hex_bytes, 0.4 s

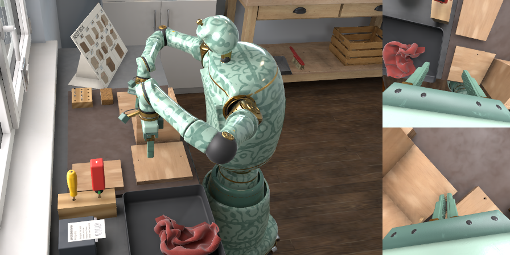R -160 1150 1651, -11 94 -33, -95 -1 31, 6. L -85 978 1209, 0 100 0, -18 0 98, 80. Base. Camera 1215, 3 59 80, 100 -6 0

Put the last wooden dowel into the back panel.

7EF7F9827800800800FFF80080080080080080046D800800800
